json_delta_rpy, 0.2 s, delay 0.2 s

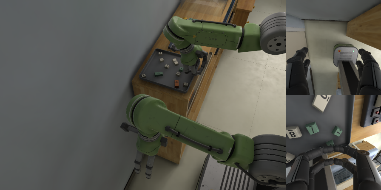R 394 -188 20, -34 -25 -91, -13 -94 31, 0, tips 18 -6 129, 18 6 131, -18 6 131, -18 -6 131. L 419 242 63, 0 0 -100, 0 -100 0, 126, tips 18 74 147, 18 -74 147, -18 -74 147, -18 74 147. Base. Camera 284 452 749, 31 -48 -82, -90 -43 -9

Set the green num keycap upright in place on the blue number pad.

{"right": {"position": {"x": 3.4, "y": 2.2, "z": 0.0}, "thumb": {"thumb_x": 0.0, "thumb_y": -2.4, "thumb_z": 1.4}, "index": {"index_x": 0.0, "index_y": 2.1, "index_z": 1.7}, "middle": {"middle_x": 0.0, "middle_y": 3.1, "middle_z": 2.0}, "ring": {"ring_x": 0.0, "ring_y": -2.2, "ring_z": 2.0}}}
